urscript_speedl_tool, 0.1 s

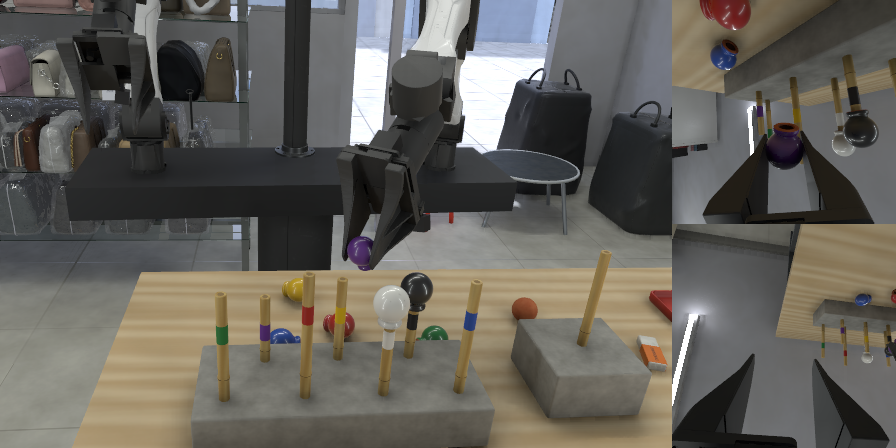R -296 221 782, 13 60 -79, 99 0 16, 58. L 45 311 603, -44 50 -74, 85 -1 -52, 33. Camera 1252, 2 41 91, 100 -5 0

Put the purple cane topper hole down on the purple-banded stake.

speedl(in_tool([0.000, 0.000, 0.000, 0.00, 0.00, 0.00]), a=5) # right
rq_move(56) # right
speedl(in_tool([-0.129, -0.050, 0.075, -0.21, -0.63, -0.30]), a=5) # left
rq_move(178) # left
